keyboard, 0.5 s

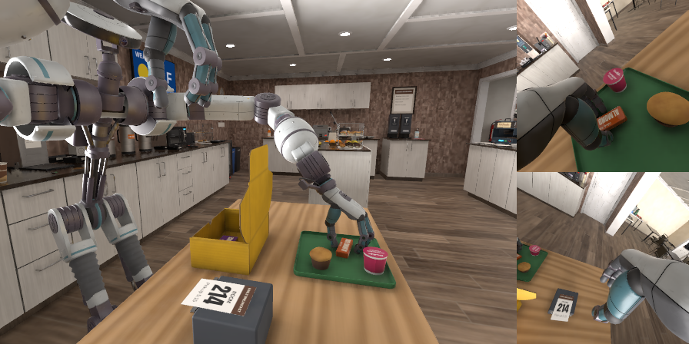R -115 -43 389, 0 100 0, 86 0 -51, 57, tips 21 19 153, 30 97 155, 6 97 154. L 262 355 715, -1 100 -2, -88 0 47, 46, tips 21 -25 153, 30 -91 154, 5 -91 154. Base. Camera 379, 0 19 98, 100 0 0

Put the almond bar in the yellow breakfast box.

L> f1 x20 thumb 0 -5 0 index 0 5 0 middle 0 5 0
